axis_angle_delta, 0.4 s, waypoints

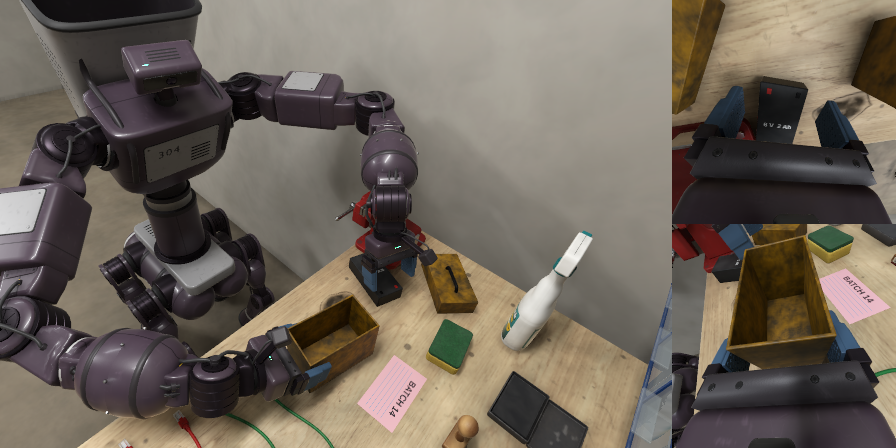R 806 -115 67, 21 93 -31, 98 -22 1, 85. L 802 135 74, 25 -9 -96, -33 -94 0, 89. Camera 1049 -362 683, -48 58 -66, 73 68 7

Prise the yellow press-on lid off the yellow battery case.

right position: 0.0 0.1 0.0; rotation: 0.73 -0.61 0.32 0.2; gripper: 7.5
left position: 0.1 -0.1 -5.7; rotation: 0.35 0.93 -0.12 4.1
